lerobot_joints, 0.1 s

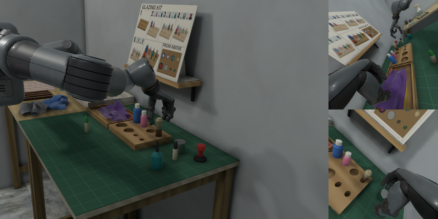R joints 43 82 -58 125 47 -54 60, 562 -230 138, 0 1 -100, 99 14 0, 54, tips 16 11 124, 27 82 125, 6 82 125, -13 40 66. L joints 4 64 -2 117 94 -57 -33, 528 272 147, 15 -21 -97, -55 79 -25, 28, tips 17 -24 123, 26 -69 125, 6 -69 124, -13 -40 66. Torso joints 651. Base. Camera -39 -1109 531, 55 77 -32, 82 -56 5
{"right_j1.pos": 43.0, "right_j2.pos": 81.5, "right_j3.pos": -57.6, "right_j4.pos": 125.2, "right_j5.pos": 46.6, "right_j6.pos": -54.2, "right_j7.pos": 59.9, "right_grip.pos": 57, "right_thumb_x.pos": 16.5, "right_thumb_y.pos": 11.1, "right_thumb_z.pos": 123.9, "right_index_x.pos": 26.7, "right_index_y.pos": 81.9, "right_index_z.pos": 124.6, "right_middle_x.pos": 5.6, "right_middle_y.pos": 82.0, "right_middle_z.pos": 124.5, "right_ring_x.pos": -13.1, "right_ring_y.pos": 40.4, "right_ring_z.pos": 66.2, "left_j1.pos": 3.5, "left_j2.pos": 64.4, "left_j3.pos": -1.8, "left_j4.pos": 116.9, "left_j5.pos": 93.8, "left_j6.pos": -57.5, "left_j7.pos": -33.4, "left_grip.pos": 30, "left_thumb_x.pos": 17.0, "left_thumb_y.pos": -24.0, "left_thumb_z.pos": 123.2, "left_index_x.pos": 25.5, "left_index_y.pos": -69.1, "left_index_z.pos": 124.6, "left_middle_x.pos": 5.6, "left_middle_y.pos": -68.9, "left_middle_z.pos": 124.2, "left_ring_x.pos": -13.1, "left_ring_y.pos": -40.5, "left_ring_z.pos": 66.5, "t1.pos": 651.0, "forward.pos": 0.0, "left.pos": 0.0, "turn_left.pos": 0.0}

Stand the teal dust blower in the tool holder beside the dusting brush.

{"right_j1.pos": 39.6, "right_j2.pos": 89.4, "right_j3.pos": -56.7, "right_j4.pos": 128.6, "right_j5.pos": 49.0, "right_j6.pos": -48.1, "right_j7.pos": 54.6, "right_grip.pos": 57, "right_thumb_x.pos": 16.5, "right_thumb_y.pos": 11.2, "right_thumb_z.pos": 123.9, "right_index_x.pos": 27.1, "right_index_y.pos": 82.1, "right_index_z.pos": 124.7, "right_middle_x.pos": 5.6, "right_middle_y.pos": 82.2, "right_middle_z.pos": 124.5, "right_ring_x.pos": -13.4, "right_ring_y.pos": 41.0, "right_ring_z.pos": 65.7, "left_j1.pos": 3.5, "left_j2.pos": 64.4, "left_j3.pos": -1.8, "left_j4.pos": 116.9, "left_j5.pos": 93.8, "left_j6.pos": -57.4, "left_j7.pos": -33.4, "left_grip.pos": 30, "left_thumb_x.pos": 17.1, "left_thumb_y.pos": -24.1, "left_thumb_z.pos": 123.2, "left_index_x.pos": 25.6, "left_index_y.pos": -69.0, "left_index_z.pos": 124.7, "left_middle_x.pos": 5.6, "left_middle_y.pos": -69.3, "left_middle_z.pos": 124.0, "left_ring_x.pos": -13.3, "left_ring_y.pos": -40.2, "left_ring_z.pos": 66.4, "t1.pos": 651.0, "forward.pos": 0.0, "left.pos": 0.0, "turn_left.pos": 0.0}
